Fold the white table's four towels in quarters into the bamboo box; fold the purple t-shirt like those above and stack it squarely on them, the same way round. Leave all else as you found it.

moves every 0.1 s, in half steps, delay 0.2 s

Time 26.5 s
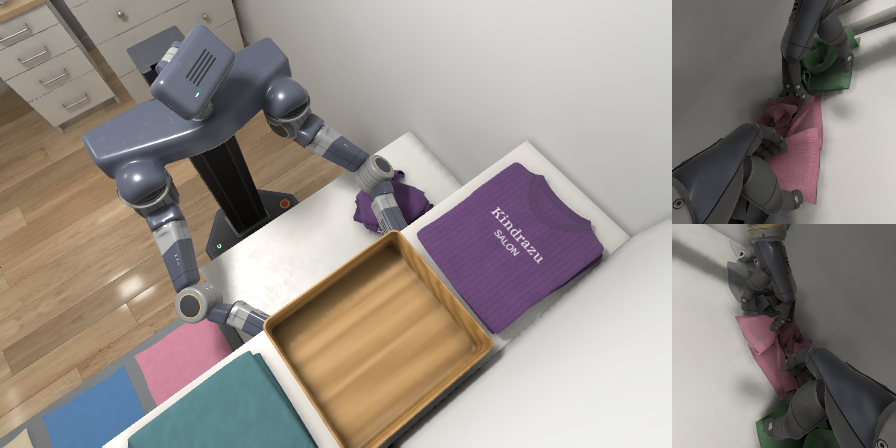C567 R510803277502600500600498491075t515502624i521592626m504592625r488592621l473591608e411757306 L545806299500600497501503600066t515494624i521413625m504412625r487412622l472409609e529766402

R490492506500500498500t500497500l499505498 L496492499502498500500t500508500i500492500m500492500r500492500l500494498
R490494506t500498500i500502500m500502500r500502500l499503499 L498494500t500503500i500497500m500497500r500497500l500497499
R493496504 L498496500t500505500i500495500m500495500r500495500l500496498
R495496503r500501500l500502499 L498496500
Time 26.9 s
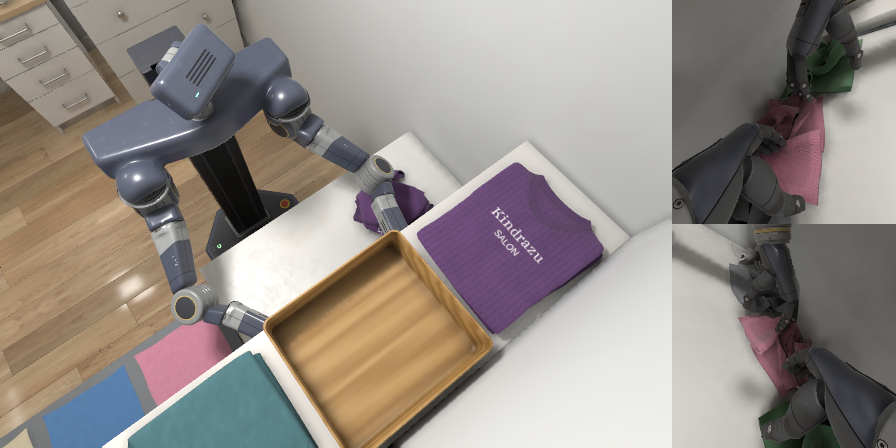C567 R509802277503600500600497491083t515498624i521596626m504596625r487596621l472595607e409757305 L545805299500600498500502600078t515500624i522407625m503407625r487406622l472405607e529765401

hold
R498498501
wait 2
L500500502498498500500t500499500
L500502500498494500500r500503500l500499500
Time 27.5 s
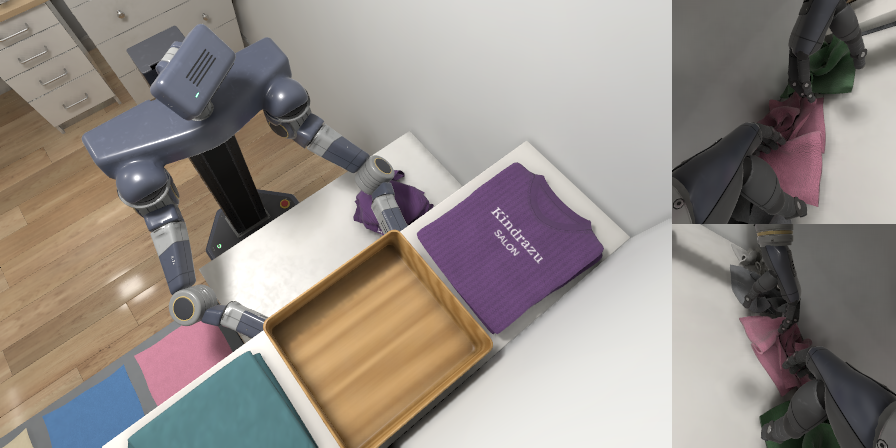C567 R508802278503600500600497491084t515497624i521596626m504596625r487597622l473596606e408758305 L545804299500600498500502600085t515503624i522403625m503404625r487403622l473405607e529765400

L503508497498486500500t500492501i499504501m501502500r500506500l500502501
L503512495498480500500t500497500i499503500m501503500r500503500l500499500
L501518496499480498500t500487501i499507501m500504500r500503500l500502501
L500522498499482498500t500501499i500500499m500501500r500499500l500499500
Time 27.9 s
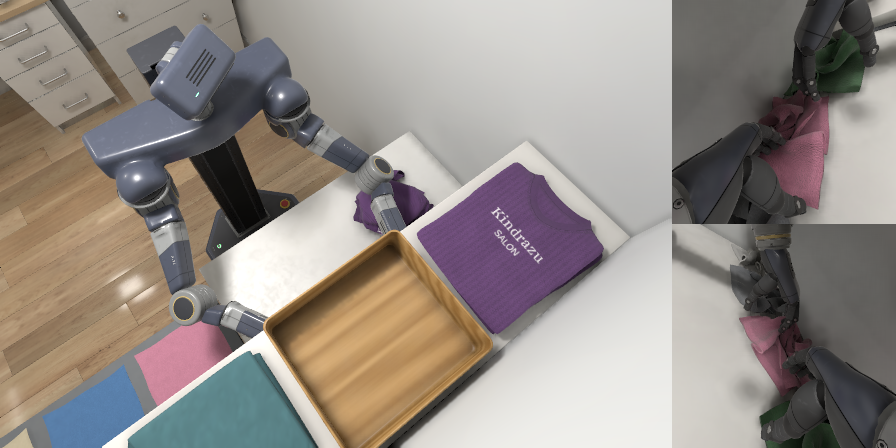C567 R508802278503600500600497491084t515497624i521596626m504596625r487597622l473596606e408758305 L546806298500600496490504599077t515498625i521406626m504405625r487407622l472406607e528766401

L500522500498490500500
L498522501t500506499
L500516502e499500498
L500510502
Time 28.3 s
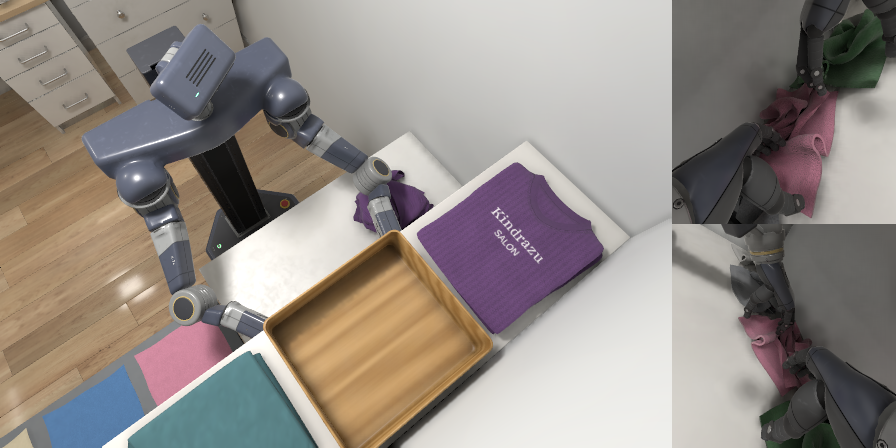C567 R508802278503600500600497491084t515497624i521596626m504596625r487597622l473596606e408758305 L546811297501600495482505598076t515498624i521407625m504407625r487407622l473407608e527768401

L500504502
Li500501501
hold
hold
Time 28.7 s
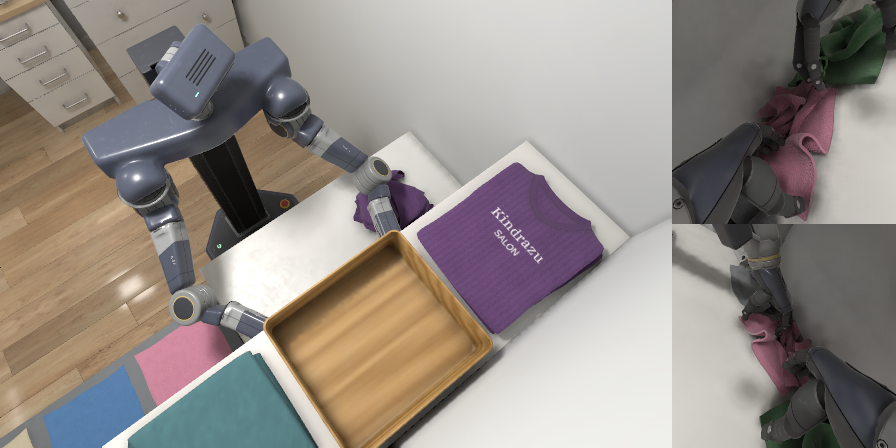C567 R508802278503600500600497491084t515497624i521596626m504596625r487597622l473596606e408757305 L547812297501600495482505598078t515499624i521406626m504407625r487406622l473407608e527769402

hold
L498502501i500501500
L498504501
L498506501
hold
L498506501i500501500
Lr501500500
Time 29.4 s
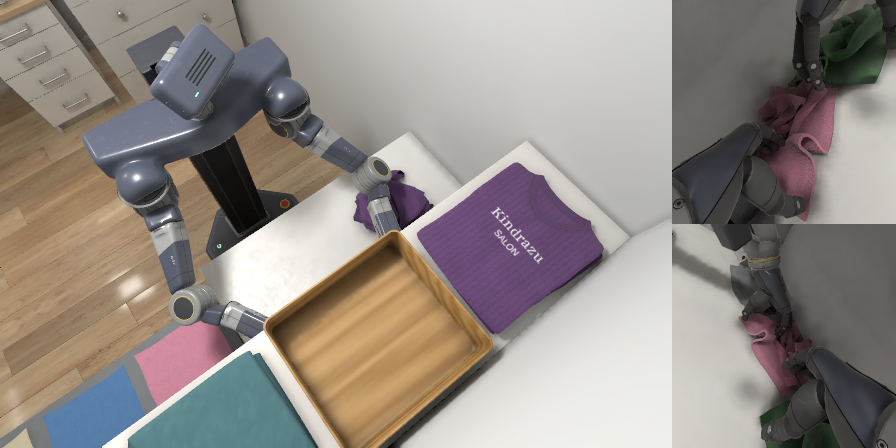C567 R508802278503600500600497491084t515497624i521596626m504596625r487597622l473596606e408757305 L547813297501600495482506598078t515499624i521407626m504407625r487406622l473407608e527769402

L497508503
hold
Lr500499500
L498508501
hold
L498508501
hold
